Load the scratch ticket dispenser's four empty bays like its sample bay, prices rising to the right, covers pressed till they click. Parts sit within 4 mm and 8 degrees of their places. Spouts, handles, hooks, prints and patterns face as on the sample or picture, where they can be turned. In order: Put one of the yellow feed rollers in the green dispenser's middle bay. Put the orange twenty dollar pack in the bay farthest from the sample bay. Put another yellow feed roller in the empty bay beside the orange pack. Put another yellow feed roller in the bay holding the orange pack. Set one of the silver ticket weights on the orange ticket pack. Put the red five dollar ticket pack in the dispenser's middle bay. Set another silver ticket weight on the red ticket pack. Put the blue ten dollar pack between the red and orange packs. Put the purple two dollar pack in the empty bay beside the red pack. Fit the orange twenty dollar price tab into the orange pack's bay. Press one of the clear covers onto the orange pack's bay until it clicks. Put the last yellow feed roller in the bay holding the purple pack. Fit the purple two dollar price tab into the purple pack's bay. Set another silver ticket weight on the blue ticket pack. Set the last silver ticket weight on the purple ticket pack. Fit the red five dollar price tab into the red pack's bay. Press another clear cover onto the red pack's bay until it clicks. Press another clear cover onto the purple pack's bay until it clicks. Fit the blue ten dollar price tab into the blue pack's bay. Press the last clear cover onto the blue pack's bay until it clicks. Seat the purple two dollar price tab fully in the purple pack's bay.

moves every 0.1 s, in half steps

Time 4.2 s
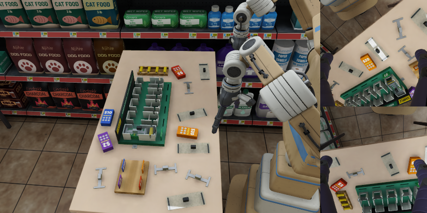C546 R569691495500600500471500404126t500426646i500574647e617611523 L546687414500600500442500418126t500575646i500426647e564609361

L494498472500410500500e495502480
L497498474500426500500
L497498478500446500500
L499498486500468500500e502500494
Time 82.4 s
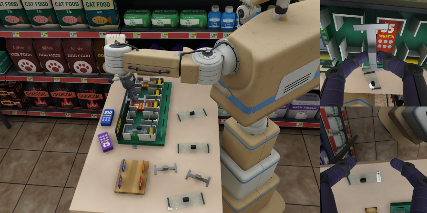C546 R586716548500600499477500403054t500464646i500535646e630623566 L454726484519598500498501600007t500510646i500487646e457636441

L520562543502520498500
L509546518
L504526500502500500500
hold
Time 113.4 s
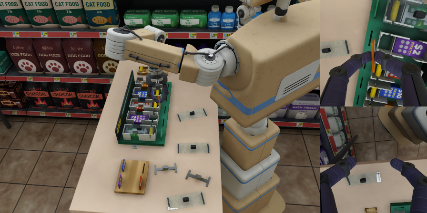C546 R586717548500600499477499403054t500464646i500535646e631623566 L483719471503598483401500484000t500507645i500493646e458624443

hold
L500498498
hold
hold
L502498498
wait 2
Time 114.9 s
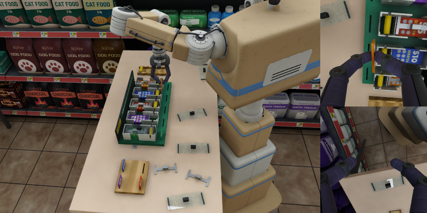C546 R600717567500600499463499407054t500464646i500535646e647623578 L486720507501598482400501500000t500507645i500493646e458625483

B534481457
B529484464
B521489474
B511495487
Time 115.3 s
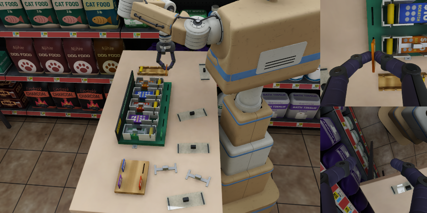C546 R612717579500600499453499412054t500464646i500535646e659623585 L492720531499598482401500510000t500507645i500493646e461625510

hold
hold
hold
hold
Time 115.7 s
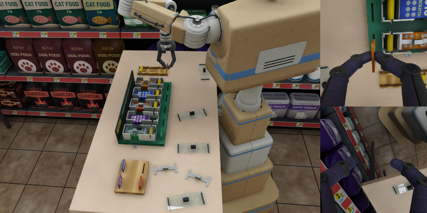C546 R612716579500600500453500412054t500464646i500535646e660623585 L492720532499599483401500511000t500507645i500493646e461625511

hold
hold
hold
hold
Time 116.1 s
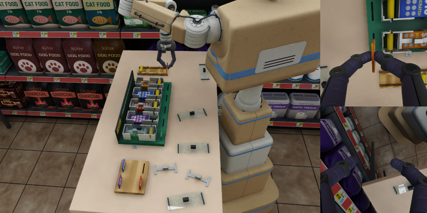C546 R612717580500600499453499412054t500464646i500535646e660623585 L492720532499598483401500511000t500507645i500493646e461625512

hold
hold
L502522498500498496500
L502552498500496492500
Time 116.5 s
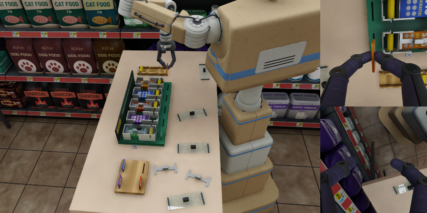C546 R612717580500600499453499412054t500464646i500535646e660623585 L492721532500598483401502510000t500507645i500493646e461626511

L500586496500496492500
L500604496500498494500
L502590496500498496500
L502564498
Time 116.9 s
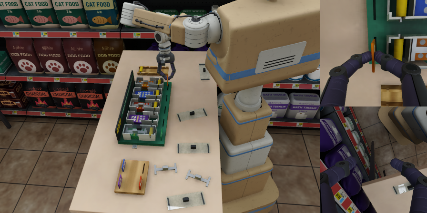C546 R612717580500600499453499412054t500464646i500535646e660623585 L492740532505598481401506508000t500507645i500493646e461638513

L502532498502500500500
hold
hold
hold
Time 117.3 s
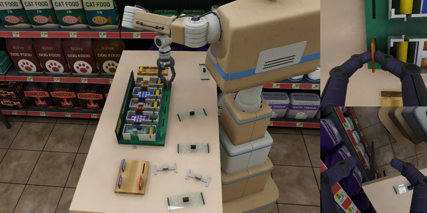C546 R612717579500600499453499412054t500464646i500535646e660623585 L492745532505598482401506508000t500507645i500493646e462641514

hold
hold
L502496500
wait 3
L504498498
L504500498
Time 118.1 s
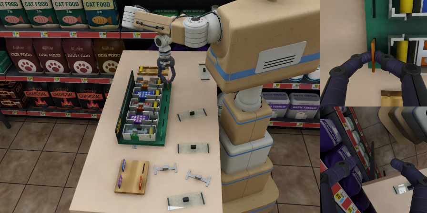C546 R612717580500600499453499412054t500464646i500535646e660623585 L492745532505598482401506508000t500507645i500493646e462641514

L502504498
L502508498
L502510498
L502508498
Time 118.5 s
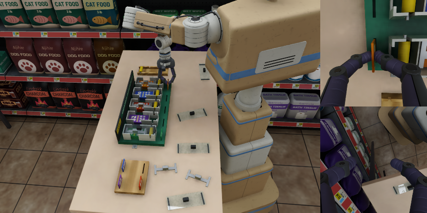C546 R612717580500600499453499412054t500464646i500535646e660623585 L493747532505598482401506508000t500507645i500493646e462642514

L502508498
L502508498
L502508498e502514500
L502504498e502514500
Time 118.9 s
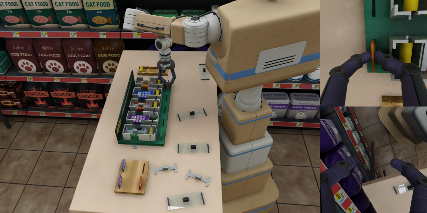C546 R612717580500600499453499412054t500464646i500535646e660623585 L493749532505598482401507508000t500507645i500493646e462644514

hold
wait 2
Lt500491496i500514493
Lt500498499i500503499
Lt500502500i500498500
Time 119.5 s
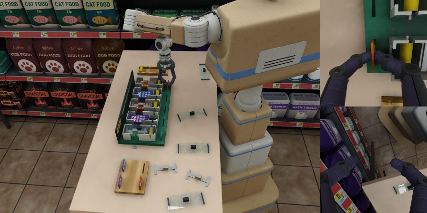C546 R612717580500600499453499412054t500464646i500535646e660623585 L492749532505598482401506508000t500507645i500492646e462645514

Lt500504500i500496500
Lt500508500i500492500
Lt500511500i500490500
L502496500t500507500i500493500
